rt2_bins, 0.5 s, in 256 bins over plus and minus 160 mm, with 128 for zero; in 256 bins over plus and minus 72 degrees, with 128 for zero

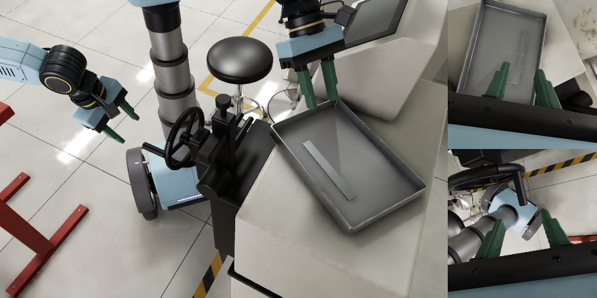R 341 -160 347, -2 33 -94, 68 -69 -25, 55. L 523 222 503, 62 11 -78, 18 -98 1, 38. Camera 908 -78 964, -57 16 -81, 29 96 -2

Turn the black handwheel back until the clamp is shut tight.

0 128 127 130 128 128 128 127 128 128 128 128 128 128 167
